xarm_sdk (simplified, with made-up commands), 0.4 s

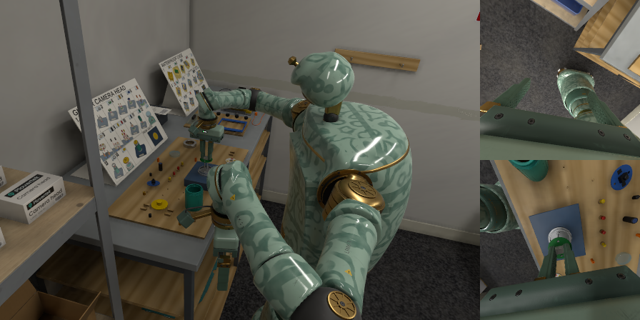R 415 -281 975, -1 0 -100, 96 -27 0, 15. L 341 271 1021, 0 0 -100, -1 -100 0, 110. Base. Camera 359 801 1586, -5 -87 -50, -100 2 8
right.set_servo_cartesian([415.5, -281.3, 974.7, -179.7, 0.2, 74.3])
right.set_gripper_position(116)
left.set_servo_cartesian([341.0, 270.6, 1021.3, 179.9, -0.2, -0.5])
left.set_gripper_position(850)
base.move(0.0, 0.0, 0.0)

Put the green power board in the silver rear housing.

right.set_servo_cartesian([415.4, -280.7, 952.3, -179.8, 0.2, 74.3])
right.set_gripper_position(73)
